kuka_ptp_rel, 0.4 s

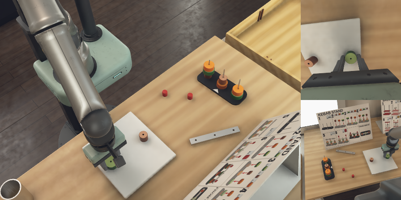R joints 32 21 17 118 -9 42 -10, 453 -130 852, 0 0 -100, 0 -100 0, 38. Torso joints 428. Camera 905 -278 1781, -48 33 -81, 65 76 -7

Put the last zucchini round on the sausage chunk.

PTP_REL {A1 0.25, A2 -3.04, A3 0.73, A4 -1.15, A5 1.50, A6 4.05, A7 -0.77}
GRIP(34.3)
